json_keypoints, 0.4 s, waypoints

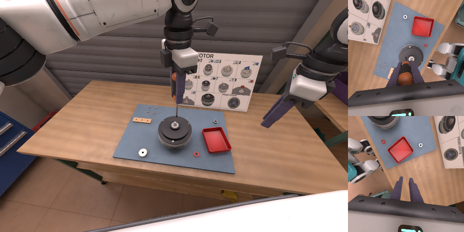R 342 -353 209, 0 0 -100, 69 -72 -1, 22. L 468 -68 241, 0 0 -100, -96 -26 0, 29. Base. Head -8 49. Camera 147 -11 510, 65 -9 -75, -14 -99 0
{"right": {"points": [342.1, -353.6, 329.2, 327.1, -338.1, 209.3, 356.2, -368.4, 209.1]}, "left": {"points": [467.7, -68.3, 360.8, 444.4, -74.7, 240.8, 491.2, -62.0, 240.8]}, "base": [0.0, 0.0, 0.000], "head": [-0.143, 0.855]}

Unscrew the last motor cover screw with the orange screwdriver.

{"right": {"points": [342.2, -353.5, 329.3, 327.2, -337.9, 209.4, 356.3, -368.2, 209.2]}, "left": {"points": [461.9, -86.4, 360.1, 453.9, -81.4, 240.0, 471.4, -91.2, 240.1]}, "base": [-0.1, 0.0, 0.000]}
